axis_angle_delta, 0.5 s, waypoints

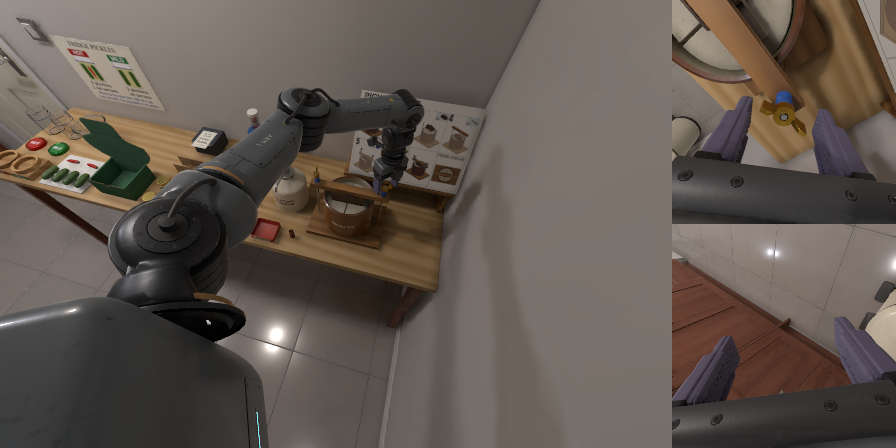R -32 -165 789, -63 10 -77, 76 -8 -64, 94. L 491 608 1042, 0 0 -100, 97 23 0, 60. Base. Head 75 57. Camera 178 67 1742, 14 52 -84, 97 -25 0

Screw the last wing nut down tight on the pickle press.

right position: 0.0 0.0 0.0
left position: 0.0 0.0 0.0; rotation: 0.00 0.00 1.00 25.3; gripper: 2.5
base: 0.0 0.0 0.0
head: -0.1 0.0
